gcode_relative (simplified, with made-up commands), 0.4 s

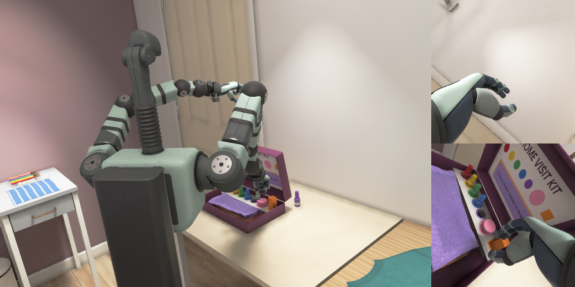R 479 -231 112, 2 1 -100, 98 -18 2, 34, tips 13 16 104, 20 63 105, 6 63 106, -8 34 55. L 611 -163 491, 40 -49 -77, -48 60 -64, 24, tips 13 -21 104, 20 -58 105, 5 -58 106, -9 -34 56. Base. Camera -884 -500 798, 91 29 -30, 27 -96 -11

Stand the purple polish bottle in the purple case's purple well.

T1 G91 G1 X-28.2 Y-78.6 Z-0.5 A-0.3 B0.7 C8.2 S34.0
T2 G91 G1 X-0.1 Y-1.6 Z-0.2 A0.0 B0.0 C0.0 S23.9
